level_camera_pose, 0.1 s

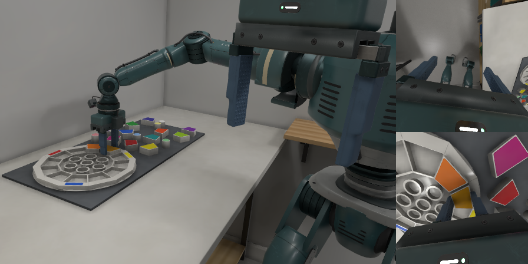R -259 397 935, 0 100 0, 43 0 90, 41. L 89 89 282, 0 100 0, -68 0 74, 110. Base. Camera 1215, 2 32 95, 100 -7 0
R435599484500600500543500590041 L522522321500600500432500574110 B500500500

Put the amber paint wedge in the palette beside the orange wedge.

R435599484500600500543500590051
